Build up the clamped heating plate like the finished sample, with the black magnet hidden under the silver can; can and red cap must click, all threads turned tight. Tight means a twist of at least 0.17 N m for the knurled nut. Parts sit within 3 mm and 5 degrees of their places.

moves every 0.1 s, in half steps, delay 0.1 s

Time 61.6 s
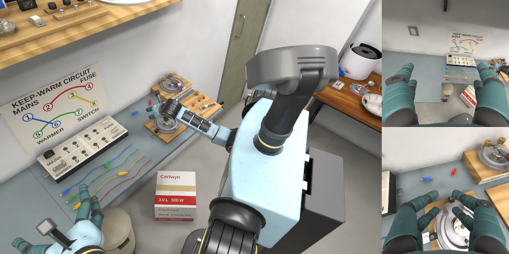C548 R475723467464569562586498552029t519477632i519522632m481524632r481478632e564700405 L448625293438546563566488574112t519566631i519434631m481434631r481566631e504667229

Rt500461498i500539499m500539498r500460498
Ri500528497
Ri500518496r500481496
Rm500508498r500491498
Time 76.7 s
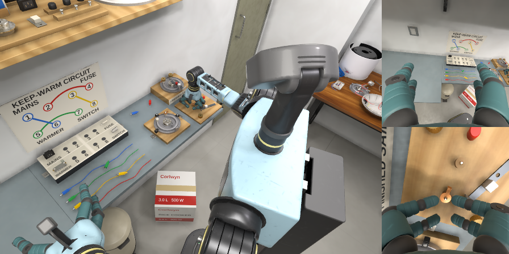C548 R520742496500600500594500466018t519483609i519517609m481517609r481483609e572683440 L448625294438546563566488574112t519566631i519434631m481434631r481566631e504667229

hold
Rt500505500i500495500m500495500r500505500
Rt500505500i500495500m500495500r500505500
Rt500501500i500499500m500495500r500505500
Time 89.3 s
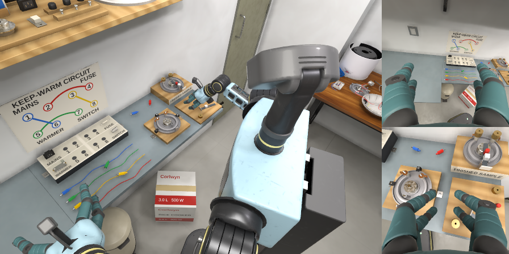C548 R521719482449576539562501579033t519475631i519524631m481524631r481475631e606689411 L448625294438546563566488574112t519566631i519434631m481434631r481566631e504666229

R570554502531606523500
R541564496524576514500
R518566490
R503550492
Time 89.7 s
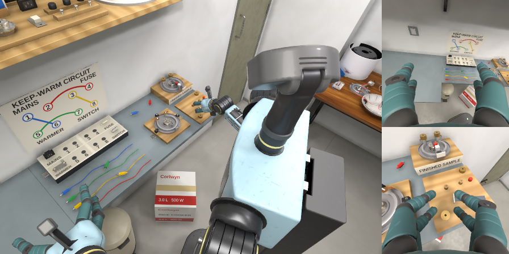C548 R531727483467564570591501542033t519475631i519524631m481524631r481475631e596696385 L448625293438546563566488574112t519566631i519434631m481434631r481566631e504666229

hold
hold
hold
hold
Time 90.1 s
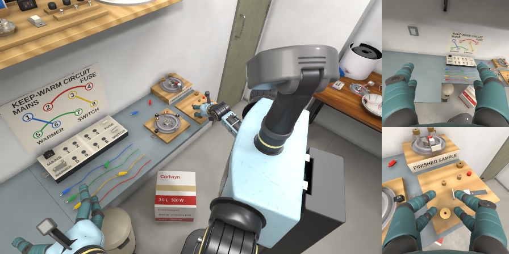C548 R531731483469564571592500540033t519475631i519524631m481524631r481475631e594696383 L448625293438546563566488574112t519566631i519434631m481434631r481566631e504666229

hold
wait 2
R500502502
hold
hold
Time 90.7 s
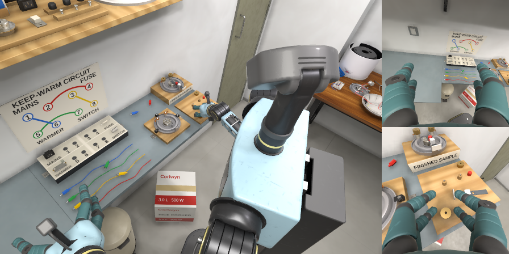C548 R531731483469564571592500540033t519475631i519524631m481524631r481475631e593696383 L448625293438546563566488574112t519566631i519434631m481434631r481566631e504666229

hold
R502512500502502500500
R502526500
R502532500
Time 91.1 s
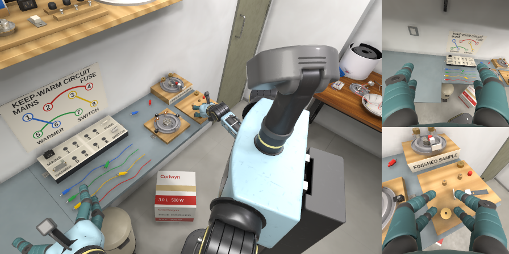C548 R531733483469563571592500540033t519475631i519524631m481524631r481475631e593696382 L448625293438546563566488574112t519566631i519434631m481434631r481566631e504666229

R502530500
R502522500
hold
hold
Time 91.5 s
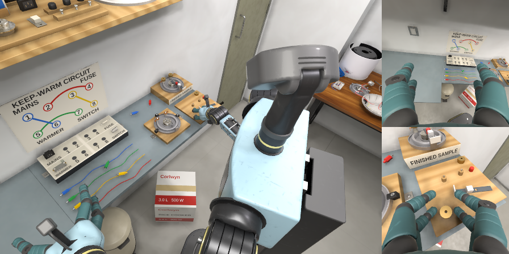C548 R531737483470563572592500539033t519475631i519524631m481524631r481475631e592697382 L448625293438546563566488574112t519566631i519434631m481434631r481566631e504666229

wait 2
R502500500m500498501r500499500
Rm500495499r500503500
Rr500502501
Rm500494499
hold
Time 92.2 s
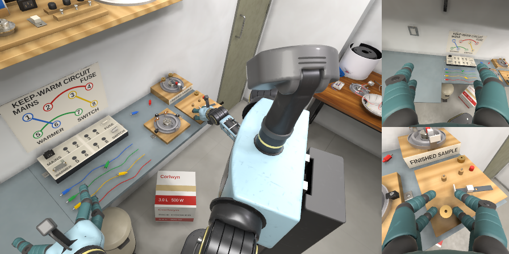C548 R531737483470563571592500539033t519475631i519524631m481521630r481476632e592697382 L448625293438546563566488574112t519566631i519434631m481434631r481566631e504666229

Rm500496500
Rm500496499
Rm500495499
Rm500495499
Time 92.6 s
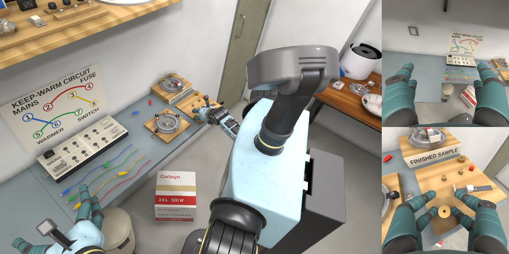C548 R531737483469563571592500539033t519475631i519524631m481517630r481477632e592697382 L448625293438546563566488574112t519566631i519434631m481434631r481566631e504666229

hold
Rm500496499
Rm500496499
Rr500502500
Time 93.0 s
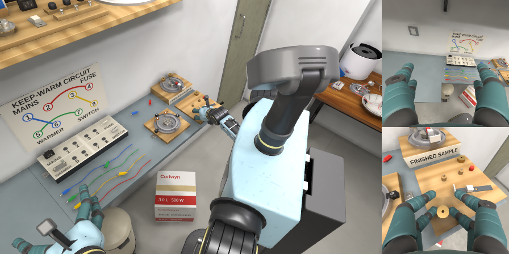C548 R531737483469563571592500539033t519475631i519524631m481514630r481476632e592697382 L448625293438546563566488574112t519566631i519434631m481434631r481566631e504666229

hold
R502496500
R502490502e509498505
R502468502
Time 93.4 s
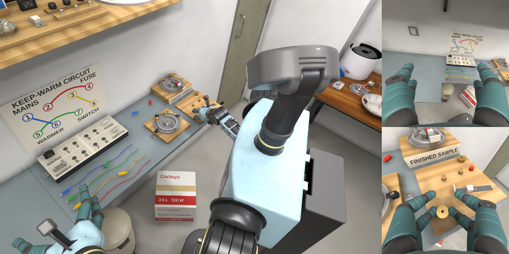C548 R531736483470563571592500539033t519475631i519524631m481513630r481476633e592697382 L448625293438546563566488574112t519566631i519434631m481434631r481566631e504666229

R502440502
R484414500500492502500
R454396495500482502500m500498500
R414408492500470502500e497508564
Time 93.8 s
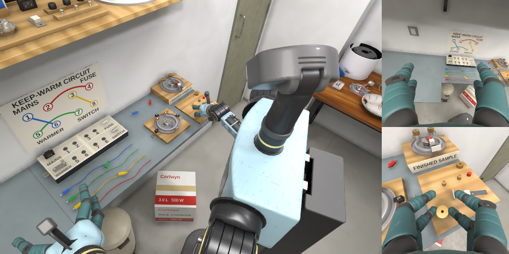C548 R529727483468563571591500541033t519475631i519524631m481513630r481476633e594696385 L448625293438546563566488574112t519566631i519434631m481434631r481566631e504666229

R376438488500464500500e473514577
R350470486500462500500e452518580
R339488485500460500500e434516577
R345500484500462502500e429512571
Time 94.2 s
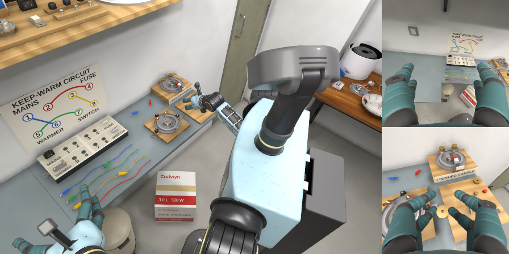C548 R510717481456563564582500557033t519475631i519524631m481513630r481476633e587699397 L448625293438546563566488574112t519566631i519434631m481434631r481566631e504666229

R361508484500466502500e433506559
R395522487500474502500e447504543
R433538490e467502521
R464540495
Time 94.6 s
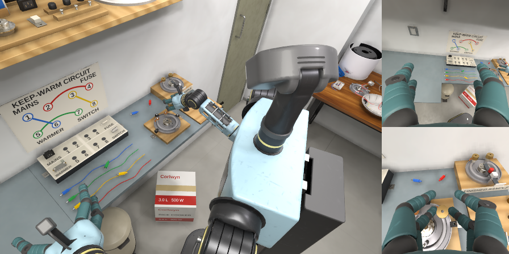C548 R488719479445563555571500570033t519475631i519524631m481513630r481476633e578700404 L448625293438546563566488574112t519566631i519434631m481434631r481566631e504667229

hold
R496514497
hold
hold
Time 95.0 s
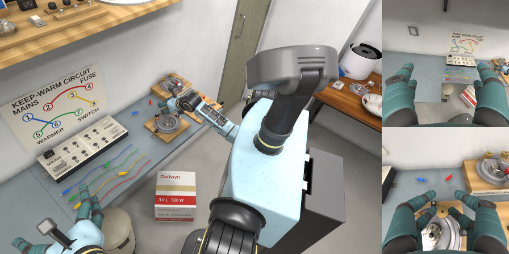C548 R485723478444563554569501572033t519475631i519524631m481513630r481476633e577700404 L448625293438546563566488574112t519566631i519434631m481434631r481566631e504666229

hold
hold
R504502503496500497500
R506506503494500497500
R506506503
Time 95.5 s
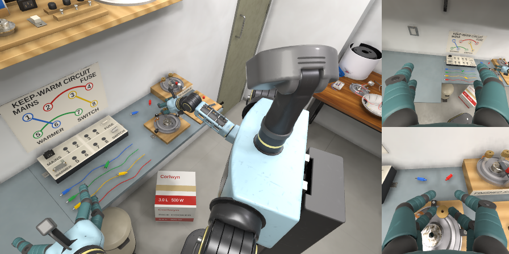C548 R485724478444564553569501572033t519475631i519524631m481513630r481476633e577700405 L448625293438546563566488574112t519566631i519434631m481434631r481566631e504666229

R504508503
R502508500
R502508500
R502508498
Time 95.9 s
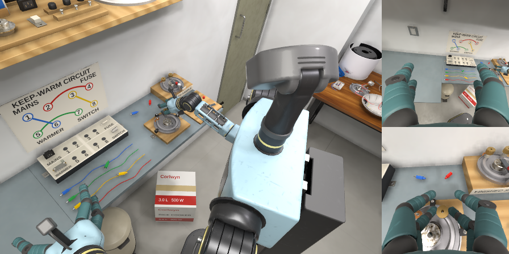C548 R485726478445565552569501572033t519475631i519524631m481513630r481476633e577700405 L448625293438546563566488574112t519566631i519434631m481434631r481566631e504666229

R502510498
hold
R502506500
R502502500
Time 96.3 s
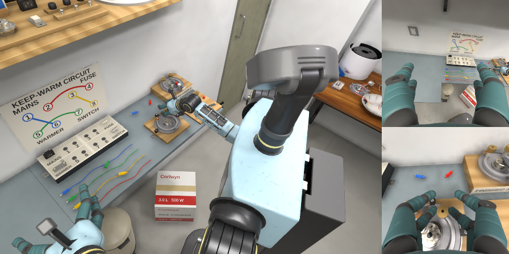C548 R485727478445565552569501572033t519475631i519524631m481513630r481476633e577700405 L448625293438546563566488574112t519566631i519434631m481434631r481566631e504666229

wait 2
Ri500498501m500502499r500495500
Ri500494498
Rm500502499r500495500
Ri500494499m500503500r500495500
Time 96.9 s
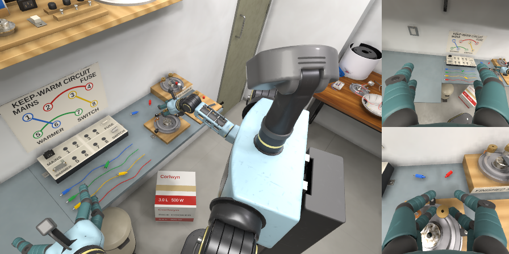C548 R485727478445565552569501572030t519475631i519522631m481514630r481473633e577700405 L448625293438546563566488574112t519566631i519434631m481434631r481566631e504666229

Ri500494498m500505501r500497499
Ri500494498
Ri500494498m500503501r500498499
Ri500494498r500499499
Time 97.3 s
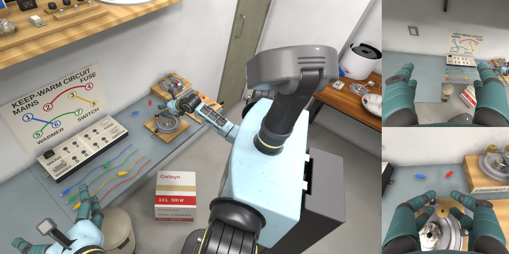C548 R485727478445565552569501572024t519475631i519515628m481518630r481469632e577700404 L448625293438546563566488574112t519566631i519434631m481434631r481566631e504666229

Ri500494498
Ri500494498
Ri500494498
Ri500494498
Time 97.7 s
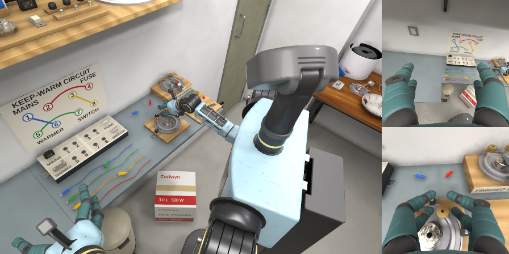C548 R485727478445565552569501572017t519475631i519509626m481519631r481469631e577700405 L448625293438546563566488574112t519566631i519434631m481434631r481566631e504666229

Ri500494498
Ri500495497
Ri500495497
Ri500495497
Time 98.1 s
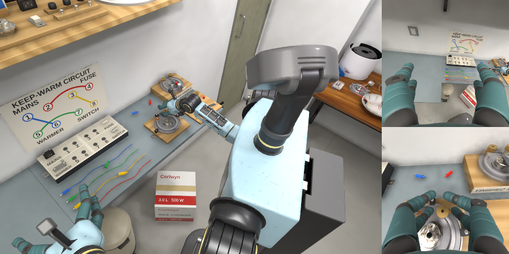C548 R485727478445565552569501572011t519475631i519503624m481519631r481469631e577700405 L448625293438546563566488574112t519566631i519434631m481434631r481566631e504666229

R504498501i500495497
Ri500495497
Ri500495497
Ri500495497
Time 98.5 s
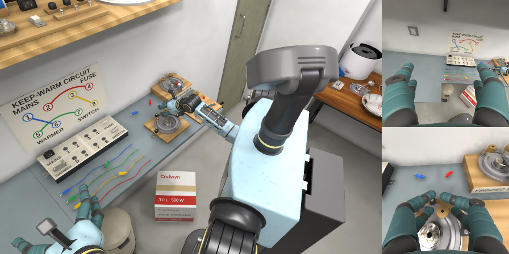C548 R485727478445565552569501572006t519475631i519497621m481519631r481469631e577700405 L448625293438546563566488574112t519566631i519434631m481434631r481566631e504666229

Ri500495497
Ri500495497
Ri500495497
R502496500496498497500i500494495
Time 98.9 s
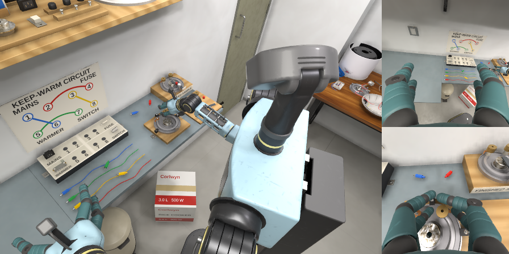C548 R485727478445565552569501572001t519475631i519492618m481519631r481469631e577700405 L448625293438546563566488574112t519566631i519434631m481434631r481566631e504666229

R500492500491496491500i500494495
R498488502486486484500i500494495
R496486501485470480500i500495495
R496484501485452478500i500495495
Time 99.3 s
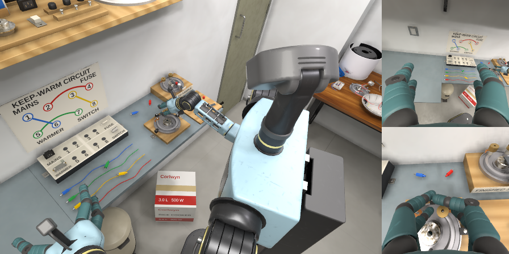C548 R485726478446570547566501575000t519475631i519486613m481519631r481469631e576699410 L448625293438546563566488574112t519566631i519434631m481434631r481566631e504666229

R496484501485440478500i500496495
R496486499487430476500i500497496
R496490497488424474500i500498496
R497494495492418475500
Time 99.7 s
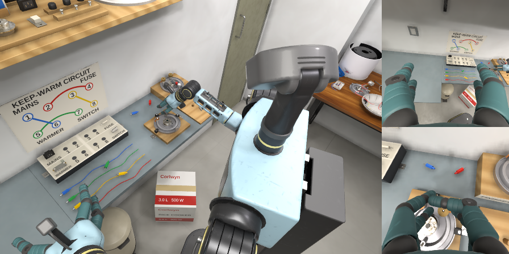C548 R484724478445580523539500592000t519475631i519482608m481519631r481469631e576694425 L448625293438546563566488574112t519566631i519434631m481434631r481566631e504667229

R497498495494412473500i500498497
R497500493498408473500i500498497
R497500492502402472500i500499497
R499498490506398473500i500499497
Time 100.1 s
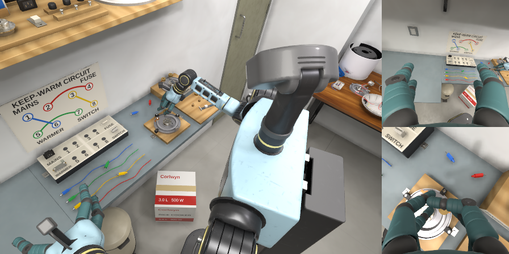C548 R483725476454588496492500600000t519475631i519480605m481519631r481469631e570686437 L448625294438546563566488574112t519566631i519434631m481434631r481566631e504667229

R504498488510396475500i500499497
R506498489511396477500i500499497
R508500487515394478500i500499497
R508500487519392481500i500499497
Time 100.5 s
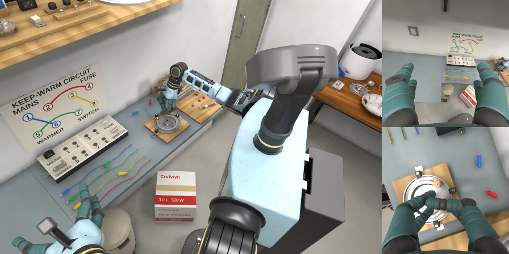C548 R483725474474595480439500579000t519475631i519480602m481519631r481469631e561678445 L448625294438546563566488574112t519566631i519434631m481434631r481566631e504667229

R512500488522390485500i500499497
R514500490524386489500i500499497
R516502490527380492500
R519502493529378496500i500500498
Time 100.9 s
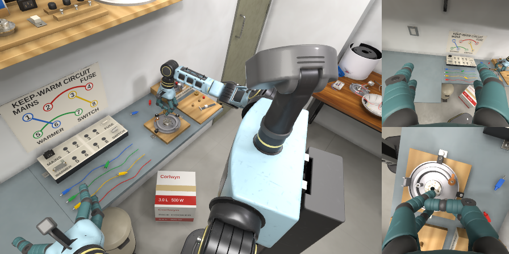C548 R485726472494598483404499529000t519475631i519479599m481519631r481469631e557674447 L448625294438546563566488574112t519566631i519434631m481434631r481566631e504667229

R519502495528378500500i500500498
R520504499524378503500i500500498
R520502503515376506500i500500498
R519502509509374505500i500500498
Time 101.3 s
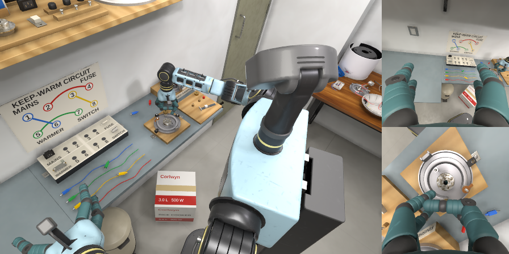C548 R488726472501600497407500462000t519475631i519479597m481519631r481469631e561671450 L448625293438546563566488574112t519566631i519434631m481434631r481566631e504667229

R517504511504372503500i500500498
R514508512500382500500i500500498
R508512511500398500500i500500498
R507516509500426500500i500500498
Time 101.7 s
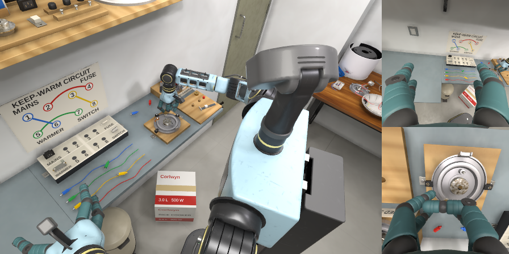C548 R490727473500600500452500412000t519475631i519478595m481519631r481469631e564668452 L448625294438546563566488574112t519566631i519434631m481434631r481566631e504667229

R503516505500456500500i500500498
R502512500i500500498
R502508500i500500497m500501501
hold
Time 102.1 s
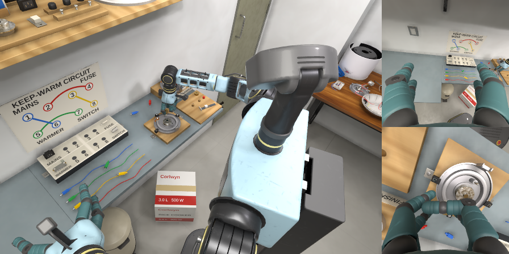C548 R490730474500600500476500403000t519475631i519478592m481520631r481469631e563668452 L448625293438546563566488574112t519566631i519434631m481434631r481566631e504667229

Ri500500497
Ri500500497
Rm500499500
Rt500508500i500500497m500496500r500506500
Rm500492498r500503501
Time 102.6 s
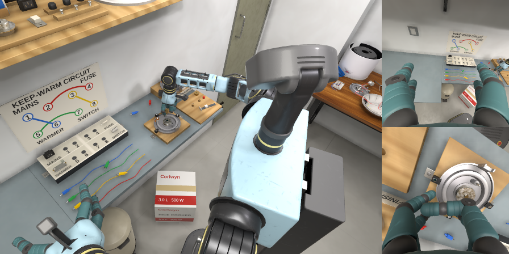C548 R490730475500600500476500403000t519476631i519478588m481520632r481469631e563668452 L448625294438546563566488574112t519566631i519434631m481434631r481566631e504667229

Rt500513496i500500497m500498499r500508499
Rt500513495m500501499r500508498
Rt500513495i500500498m500494499r500508499
Rt500512494m500492498r500507498
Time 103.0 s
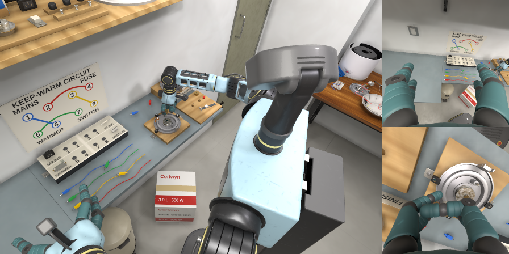C548 R490730474500600500476500403000t519492627i519479586m481519631r481478630e563668452 L448625293438546563566488574112t519566631i519434631m481434631r481566631e504667229

Rt500512494m500492498r500506499
Rt500511493i500500499r500506499
Rt500511492m500494498r500505499
Rt500510492r500506499
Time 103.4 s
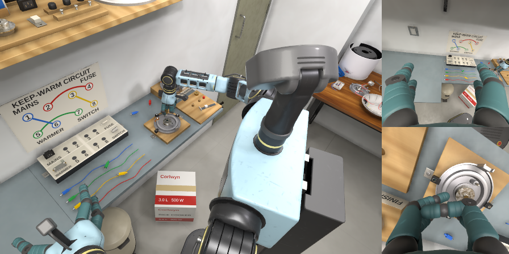C548 R490730474500600500476500403000t519502621i519480584m481518631r481482630e563668452 L448625293438546563566488574112t519566631i519434631m481434631r481566631e504667229

Rt500509493r500505499
Rt500508494
Rt500507496m500493498r500504499
Rt500507496
Rt500507496
R501500496500524500500
